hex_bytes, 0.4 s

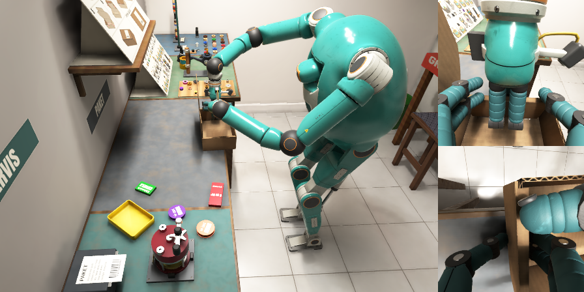R -16 814 1218, 1 98 -20, 9 -20 -98, 6, tips 0 -11 144, 12 12 145, -12 12 146. L -10 747 1210, -9 45 89, 99 0 10, 74, tips 0 46 146, 12 -46 147, -12 -44 146. Base. Camera 838, 0 63 77, 100 0 0

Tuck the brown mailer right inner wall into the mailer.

80A7FC8007FF813803F7B8008008008008008008008158097A57FF81180080080066D800800800800800800800800800800800800
